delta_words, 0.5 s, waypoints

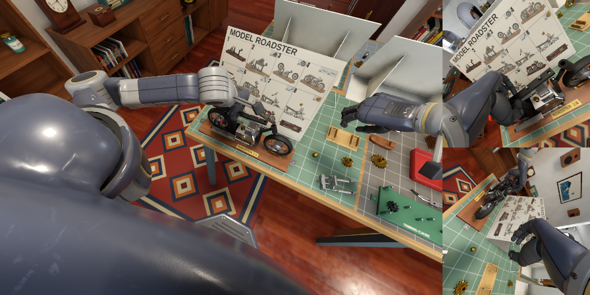R 365 384 283, 16 91 38, -82 -9 57, 20, tips 15 29 124, 24 64 125, 6 64 125, -10 40 66, -22 39 59. L 62 467 392, 2 100 3, -52 4 -85, 5, tips 18 -32 107, 18 -59 108, 7 -45 63, -11 -43 56, -22 -42 51. Base. Head 29 62. Camera 604, 0 87 48, 100 -1 0

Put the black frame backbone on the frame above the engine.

R right 6 up 2 near 2 ccw 2 tipright 1 open 1t500500500i500500500m500500500r500500499l500500500 L right 0 tipaway 0 close 5t500494497i502507496m500500500r500500500l501501501 B500500500
